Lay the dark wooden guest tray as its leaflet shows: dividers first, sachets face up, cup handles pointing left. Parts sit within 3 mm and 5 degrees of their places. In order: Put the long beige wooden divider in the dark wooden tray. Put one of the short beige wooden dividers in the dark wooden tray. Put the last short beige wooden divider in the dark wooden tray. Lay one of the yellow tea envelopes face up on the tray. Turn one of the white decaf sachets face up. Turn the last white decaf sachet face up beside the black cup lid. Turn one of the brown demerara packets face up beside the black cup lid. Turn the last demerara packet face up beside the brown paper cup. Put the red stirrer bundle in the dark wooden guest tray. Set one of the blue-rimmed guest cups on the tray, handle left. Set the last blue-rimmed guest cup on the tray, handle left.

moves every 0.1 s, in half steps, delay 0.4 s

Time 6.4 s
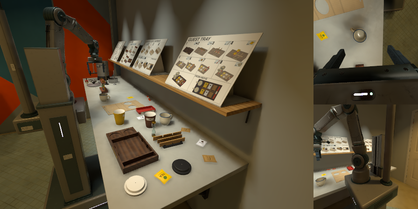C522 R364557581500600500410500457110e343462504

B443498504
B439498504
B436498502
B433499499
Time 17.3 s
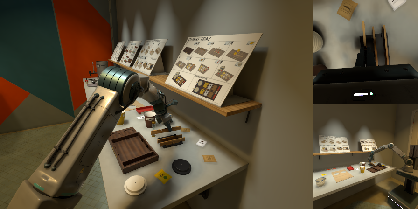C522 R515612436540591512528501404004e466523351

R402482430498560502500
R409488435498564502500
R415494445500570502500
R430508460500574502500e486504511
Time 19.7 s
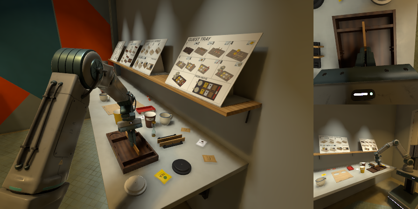C522 R469615404519592466413500451004e446515349

R507498485500500502500
R514498472
R512498478
R503500493498500500500
hold
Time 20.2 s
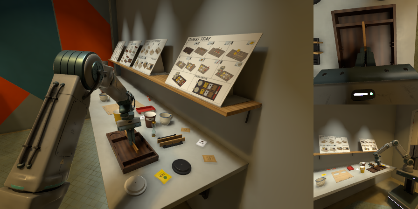C522 R468615405519592466413500451004e446515349

hold
R493500515
R487500526502498498500
R488502520
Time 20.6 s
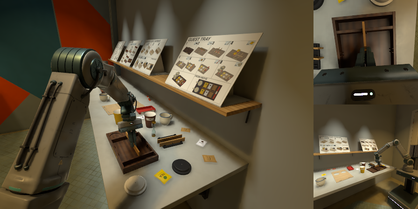C522 R470615401518592466413499451004e446514348

R495500507
hold
hold
R509500485500502500500
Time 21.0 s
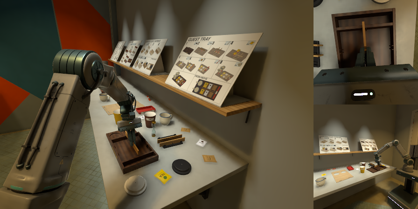C522 R468615404519592466413500450004e445515350

R515500474
R512498480
R503498493
hold
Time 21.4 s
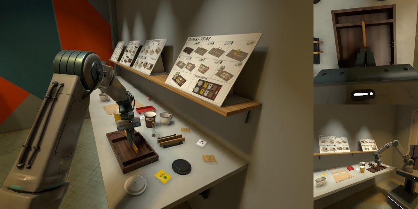C522 R468615404519592466413500450004e446515349

hold
R493500513
R487502524498500502500
R488502520
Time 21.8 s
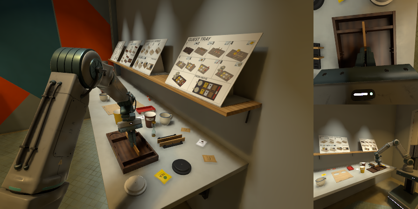C522 R470615401519592466413500451004e446514348

R495500507500500500500
hold
hold
R502502500
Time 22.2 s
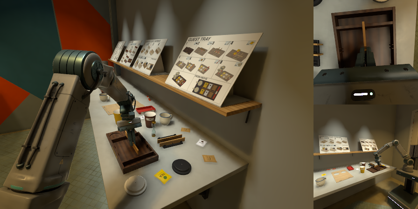C522 R468615405519592465413499451004e446516351

R502504500
R502506500502500500500
R500510500
R500510500
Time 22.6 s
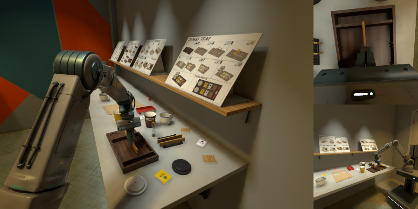C522 R468615405519592466413499451004e446516350

R500512500
R501508496
R501504494498500500500
R502504498496500497500
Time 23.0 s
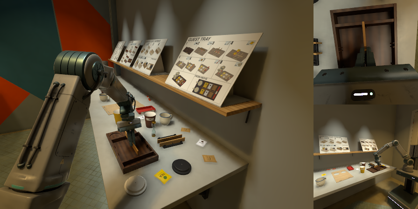C522 R468617405519592467413500451004e446516351

R500506500494500497500
R500510500494500497500
R500510500
R500512500
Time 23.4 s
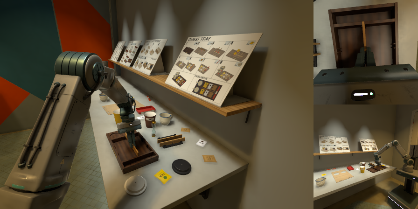C522 R468618404519592466413500451004e446517351

R500512500
R500512500
R500512500
R500512500
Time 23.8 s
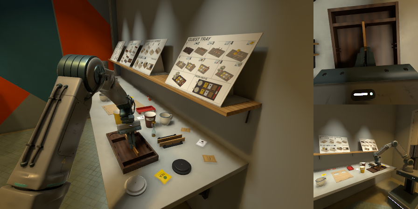C522 R468620404520591463413500451004e445518353

R500510500
R500506500
hold
hold
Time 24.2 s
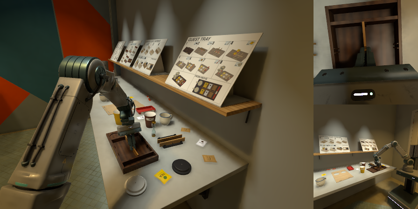C522 R468623404521591463413500451004e446519355

R500502500500500500514
hold
hold
R500500500
R500492500
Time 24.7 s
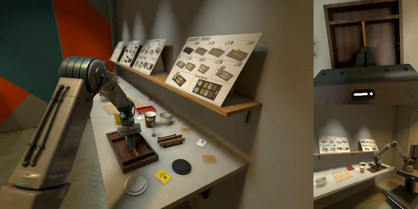C522 R468624404520591464413500451010e446520355

R500478500
R502460502500498500500
R504448503498496500500
R515442505498484498500
R537444511496464497500
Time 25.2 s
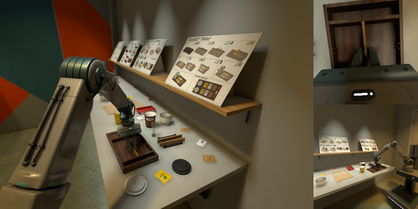C522 R468623404520591464413500451018e445519354

R558450517495446495500
R575460525491434492500
R585472533492430488503
R594488543494430487500
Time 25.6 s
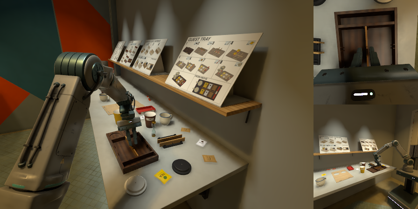C522 R471612405524590465418500443018e445515350

R598502550496432489500
R600514554498434491500e538510501
R599520558500434492500e547512501
R597526557501436494500
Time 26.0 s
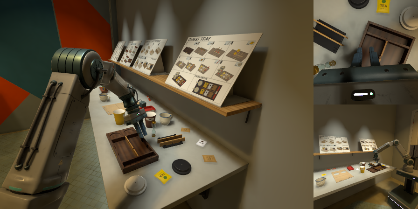C522 R487604411544587476453500412021e448514348

R589528554503440496500
R578530548503448496500
R560530538505460497500
R538532526502472498500
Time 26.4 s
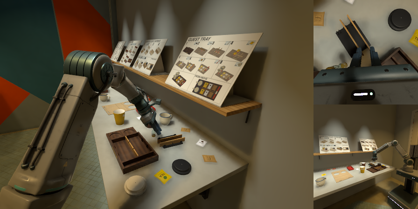C522 R507607422556583498499499400021e457517349

R520526514502484500500
R509514506
hold
hold
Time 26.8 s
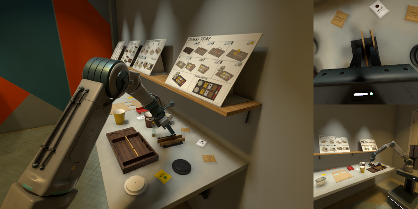C522 R522613431555582518533499405021e465521350

R498516498
R498532498502500500500
R498538498
R498532500
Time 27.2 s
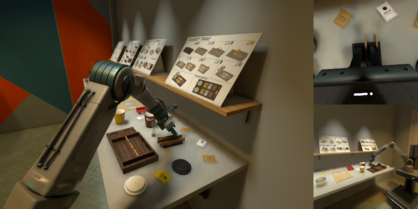C522 R524616432553582521537499407021e466522350

R500518500
R500506500
hold
hold
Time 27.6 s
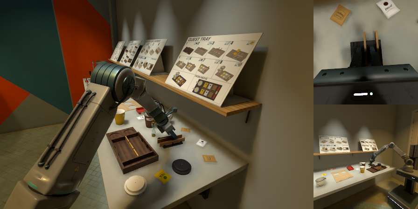C522 R524622432553582521537500407021e466524353

R500500500500500500479
hold
hold
hold
